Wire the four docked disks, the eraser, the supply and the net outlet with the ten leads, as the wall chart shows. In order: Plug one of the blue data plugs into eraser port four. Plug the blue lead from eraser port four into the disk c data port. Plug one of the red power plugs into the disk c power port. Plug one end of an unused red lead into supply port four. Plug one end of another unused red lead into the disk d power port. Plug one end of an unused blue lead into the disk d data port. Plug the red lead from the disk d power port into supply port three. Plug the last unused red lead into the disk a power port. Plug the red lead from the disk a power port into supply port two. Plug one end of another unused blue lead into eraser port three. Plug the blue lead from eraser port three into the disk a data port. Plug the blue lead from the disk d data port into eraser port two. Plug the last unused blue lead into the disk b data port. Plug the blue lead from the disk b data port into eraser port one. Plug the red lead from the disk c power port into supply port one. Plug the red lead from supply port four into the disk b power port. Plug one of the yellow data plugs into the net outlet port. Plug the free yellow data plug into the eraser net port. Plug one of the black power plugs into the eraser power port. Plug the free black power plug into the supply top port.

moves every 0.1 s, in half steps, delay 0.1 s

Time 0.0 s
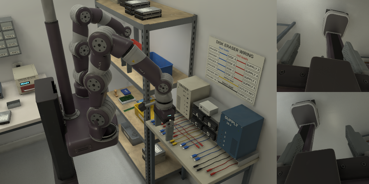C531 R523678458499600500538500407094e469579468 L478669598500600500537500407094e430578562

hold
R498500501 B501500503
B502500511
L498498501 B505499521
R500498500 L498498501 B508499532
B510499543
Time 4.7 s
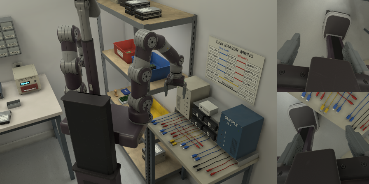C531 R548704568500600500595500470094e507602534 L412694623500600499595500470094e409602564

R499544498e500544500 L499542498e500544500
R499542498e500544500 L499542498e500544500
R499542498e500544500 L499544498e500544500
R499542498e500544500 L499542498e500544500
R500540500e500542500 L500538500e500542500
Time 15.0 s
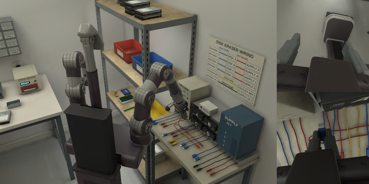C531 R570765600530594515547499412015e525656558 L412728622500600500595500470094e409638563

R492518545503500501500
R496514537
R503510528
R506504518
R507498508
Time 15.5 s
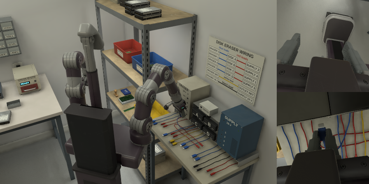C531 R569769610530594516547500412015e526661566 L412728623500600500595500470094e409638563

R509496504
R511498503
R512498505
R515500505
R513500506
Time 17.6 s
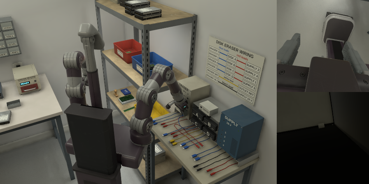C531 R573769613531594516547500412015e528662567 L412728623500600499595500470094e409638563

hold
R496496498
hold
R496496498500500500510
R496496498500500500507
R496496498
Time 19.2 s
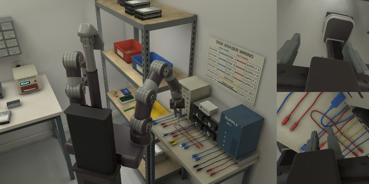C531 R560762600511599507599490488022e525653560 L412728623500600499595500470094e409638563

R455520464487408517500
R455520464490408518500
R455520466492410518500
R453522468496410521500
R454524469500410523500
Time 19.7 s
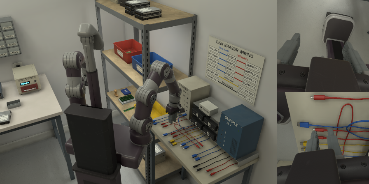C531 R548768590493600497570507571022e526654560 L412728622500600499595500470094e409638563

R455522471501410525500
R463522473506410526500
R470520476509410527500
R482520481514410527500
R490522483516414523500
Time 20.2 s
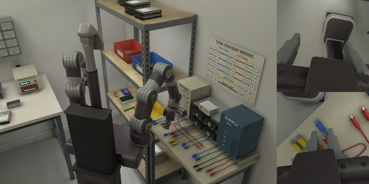C531 R539773584477597489504512599022e529658563 L412728622500600499595500470094e409638563

R495532487514434520500
R498540492509462511500
R500532496505484504500
hold
R500500500
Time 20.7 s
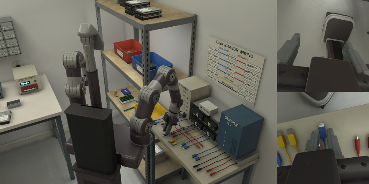C531 R537782581469594485455500589022e535665567 L412728623500600499595500470094e409638563

R499498498500500500500
hold
hold
R500502500
R499506498
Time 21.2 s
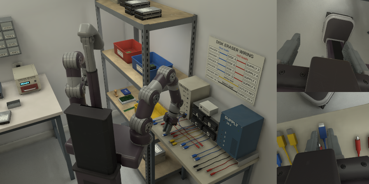C531 R537782581469594485455500589022e535665567 L412728623500600499595500470094e409638563

R499510498500498500500
R499510498
R499510498
R498510497
R498508497
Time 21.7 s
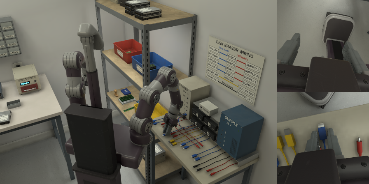C531 R537785581469594484455500589022e536667568 L412728623500600499595500470094e409638563

R496508498
R495508496
R499498498
hold
hold
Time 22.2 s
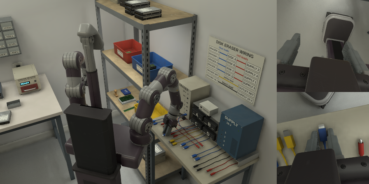C531 R537786581470594484455500589022e536668569 L412728622500600499595500470094e409638563

hold
hold
hold
R500500500500500500478
hold
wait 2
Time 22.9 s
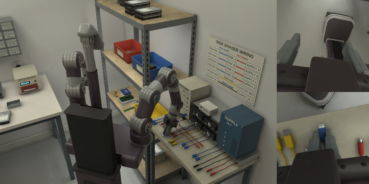C531 R537786581469594484455500589015e536668569 L412728622500600500595500470094e409638563

R502496499
R502472499501502497500
R502444499500508493500
R507436503499534479500
R517448509498562466500
R532472511501580462500
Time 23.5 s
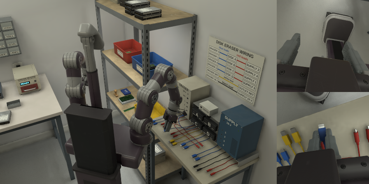C531 R539776582477597489470504595015e531661564 L412728622500600499595500470094e409638563

R546492510503584466500
R554502512506588471500
R557502517510588473500
R555498518512588477500
R551494516515590482500
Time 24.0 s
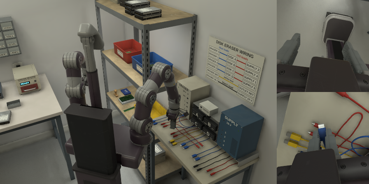C531 R551774586502600501546498589015e528656559 L412728622500600499595500470094e409638563

R550492510516592488500
R546490503518592492500
R546488499518592494500
R545488497519590496500
R544488495521590497500
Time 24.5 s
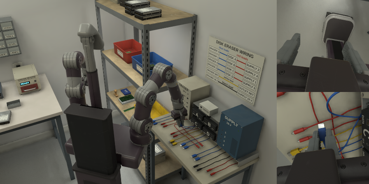C531 R564772588515598509595483526015e529656557 L412728622500600499595500470094e409638563

R544486492522590498500
R542484489526592501500
R541484487526590501500
R540488485527586503500
R538486486527584503500
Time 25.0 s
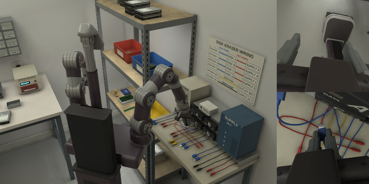C531 R575769586524596514583486446015e530657553 L412728622500600499595500470094e409638563

R531488486524572502500
R522490489520556502500
R512494493513532502500
R505496497504512500500
hold
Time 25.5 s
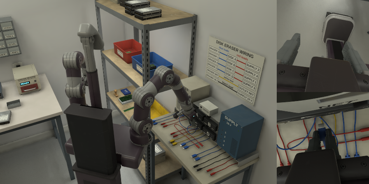C531 R582768584530594516548500412015e531657550 L412728622500600500595500470094e409638563

hold
R490504515
R485510530
R483514538498500501500
R481514539499500503500
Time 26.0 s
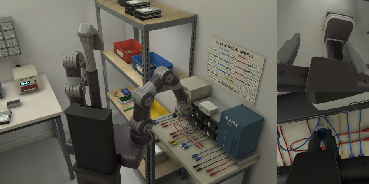C531 R580769587530594516547500412015e530659551 L412728622500600500595500470094e409638563

R487510533
R496506525
R505502516
R507500508
R509498504
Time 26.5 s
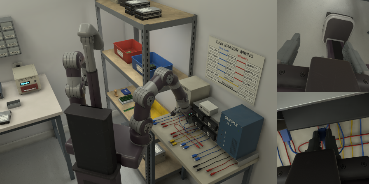C531 R579771594529595515547500412015e530662556 L412728622500600500595500470094e409638563

R511498503
R515498505
R520500509501500497500
R526500512503500493500
R530502515505500492500
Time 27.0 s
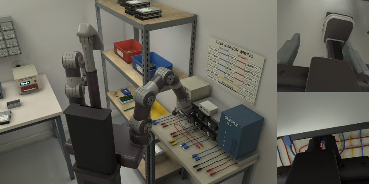C531 R581771595529595515547499412015e532663557 L411728622500600500595500470094e409638563

R530500515
hold
hold
R509500504503500498500
R497500499501500502500
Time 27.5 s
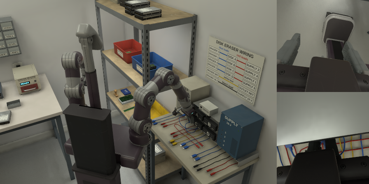C531 R582771596529594515547500412015e533664558 L411728622500600500595500470094e409638563

R496500498
R496500498
hold
hold
R496500498498498501510
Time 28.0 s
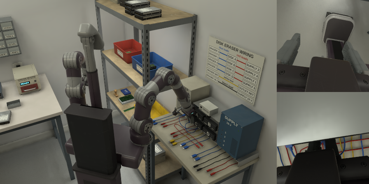C531 R582771596529594516547500412015e532663557 L412728622500600499595500470094e409638563

R496500498498498501507
hold
R496500498500500500500
hold
hold
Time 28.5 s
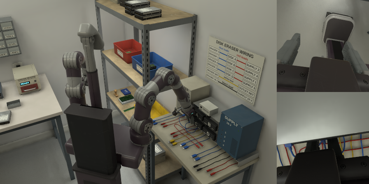C531 R581771596529594515547500412022e532663557 L412728622500600499595500470094e409638563

R496492498500498500500
R486472492496490500500
R474452488491478501500
R465450484481452504500
R461460481473426505500
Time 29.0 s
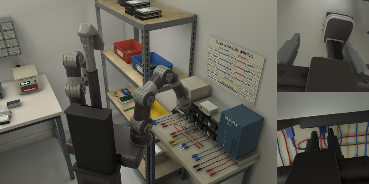C531 R578765594527595514557496418022e529659555 L412728623500600499595500470094e409638563

R462470483469412507500
R464476482470412508500
R461482481473410509500
R460488480477408512500
R459498478479410512500
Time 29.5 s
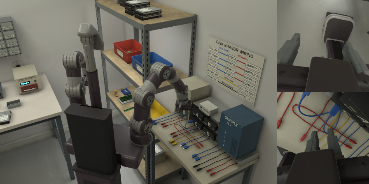C531 R568759590513599505598488484022e526653552 L412728622500600499595500470094e409638563

R461506477482410513500
R461512477486408515500
R463514478489408516500
R465516476490408518500
R468518477492408521500
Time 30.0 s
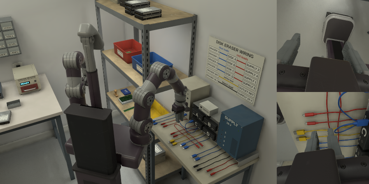C531 R559761584499600497579502562022e525653552 L412728622500600499595500470094e409638563

R471520478494408522500
R476524479498410524500
R484532481501412525500
R493540483505412527500
R499548487507412528500
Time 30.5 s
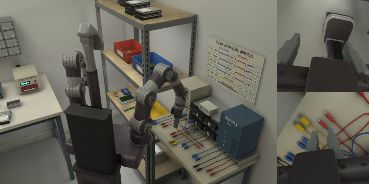C531 R553768579484598487508514599022e530656556 L412728622500600500595500470094e409638563

R504554491509416527500
R503556493507442519500
R501552495504468511500
R501530497502488503500
R499510498502496499500
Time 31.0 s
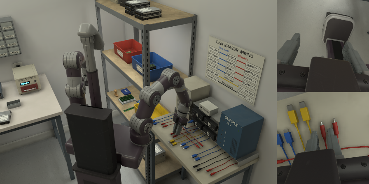C531 R554782577474595481455506589022e540668563 L412728623500600500595500470094e409638563

hold
hold
hold
hold
R498506497
R495514496
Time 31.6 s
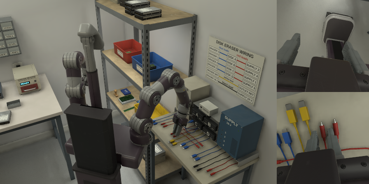C531 R554782577475595481455505589022e540669563 L412728622500600499595500470094e409638563

R495516496
R499512498
hold
R499502498
hold
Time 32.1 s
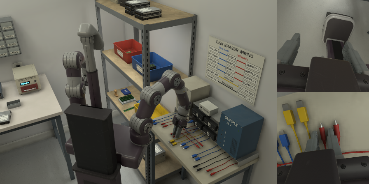C531 R553786577475595481455505589022e542671564 L412728622500600500595500470094e409638563

hold
R499500498500500500478
hold
hold
hold
R497482499500502500500
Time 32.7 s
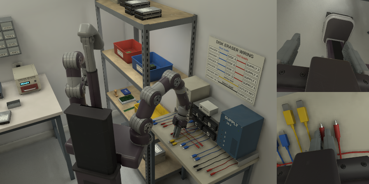C531 R553786577475595481455505589009e542671564 L412728622500600499595500470094e409638563

R497452499499506498500
R494430501498526489500
R489422502496556477500
R492428502496578470500
R502438503499584468500
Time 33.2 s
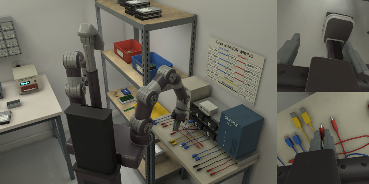C531 R552772577482597486482511598009e534661559 L412728622500600499595500470094e409638563

R523452507507584468500
R544462511515584463500
R552474513519584465500
R547482516521584473500
R541486522523586480500
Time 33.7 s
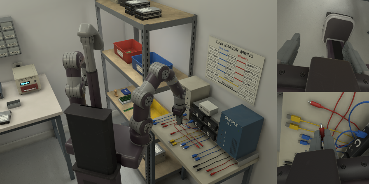C531 R561762580507600502555495583009e524652549 L412728622500600499595500470094e409638563

R538490524525590483500
R534492522526588489500
R534494517531588493500
R536496506530588496500
R538502494531588501500
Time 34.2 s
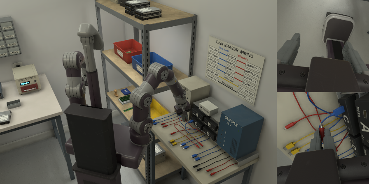C531 R570760586523596513596475515009e523652548 L412728622500600499595500470094e409638563

R542508480531588505500
R543514463530586508500
R545520450528586511500
R546522445526586512500
R540522446523578512500
